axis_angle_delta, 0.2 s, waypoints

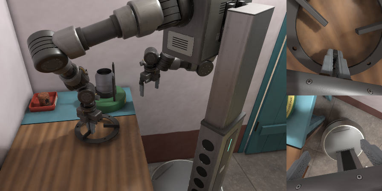R 311 45 95, 0 0 -100, 0 -100 0, 110. L 307 442 42, 0 1 -100, -96 -27 0, 8. Base. Camera -421 845 756, 59 -60 -54, -71 -71 2

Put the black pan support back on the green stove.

right position: 0.0 -0.1 0.0; rotation: 0.80 -0.60 -0.02 0.1
left position: 0.0 -0.1 5.3; rotation: -0.73 -0.17 0.66 0.9; gripper: 0.0
base: 0.0 0.0 0.0
